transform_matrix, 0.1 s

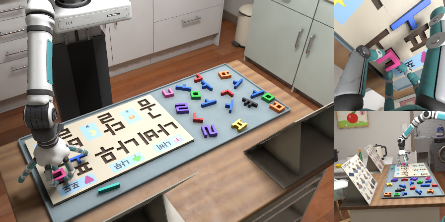R 666 -255 844, 0 1 -100, 99 11 0, 43, tips 0 -30 147, 106 -35 135, 17 23 147, -18 24 147, -106 -34 135. Base. Camera 1432 -268 1698, -68 35 -65, 45 89 1
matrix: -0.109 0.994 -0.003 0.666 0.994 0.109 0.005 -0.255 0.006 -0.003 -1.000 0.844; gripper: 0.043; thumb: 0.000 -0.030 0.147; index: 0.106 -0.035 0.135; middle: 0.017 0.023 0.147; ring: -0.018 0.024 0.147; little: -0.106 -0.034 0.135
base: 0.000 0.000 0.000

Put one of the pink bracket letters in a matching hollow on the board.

matrix: -0.100 0.995 -0.004 0.666 0.995 0.100 0.006 -0.256 0.006 -0.004 -1.000 0.841; gripper: 0.028; thumb: 0.000 -0.027 0.147; middle: 0.016 0.021 0.146; ring: -0.018 0.022 0.147
